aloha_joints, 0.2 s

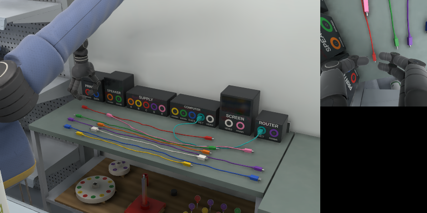R joints 114 -6 -120 95 -56 20 17, 688 226 67, 3 0 -100, -99 12 -3, 22, tips 0 -23 159, 15 21 160, -15 22 160. Torso joints 675. Base. Camera -396 -1181 824, 68 60 -42, 65 -76 -2
[1.997, -0.102, -2.103, 1.652, -0.972, 0.349, 0.305, 0.14, 0.000, -0.023, 0.159, 0.015, 0.021, 0.160, -0.015, 0.022, 0.160, 0.675, 0.000, 0.000, 0.000]

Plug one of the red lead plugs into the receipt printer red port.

[1.989, -0.136, -2.134, 1.623, -0.930, 0.362, 0.168, 0.15, 0.000, -0.023, 0.159, 0.015, 0.022, 0.160, -0.015, 0.022, 0.160, 0.674, 0.000, 0.000, 0.000]
